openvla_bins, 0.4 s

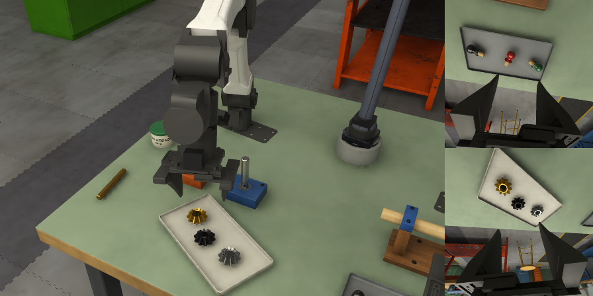R -35 79 785, -3 93 37, 99 8 -12, 75. L 333 217 606, -4 79 61, 86 34 -39, 75. Camera 648, -1 -80 -60

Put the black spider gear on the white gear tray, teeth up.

128 126 129 130 128 128 253 128 128 128 128 128 128 255
